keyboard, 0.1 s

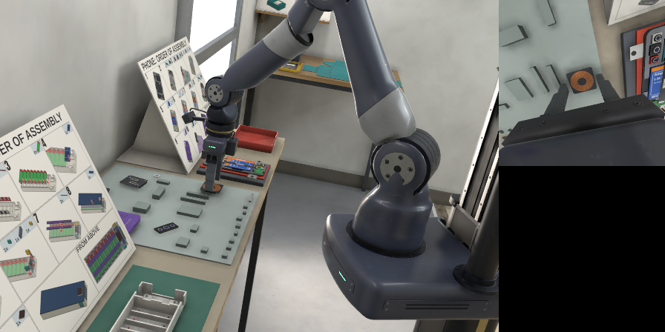R -12 557 1216, -1 100 0, 18 0 98, 57. Base. Camera 584, 5 39 92, 99 -14 0

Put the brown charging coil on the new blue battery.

> f3
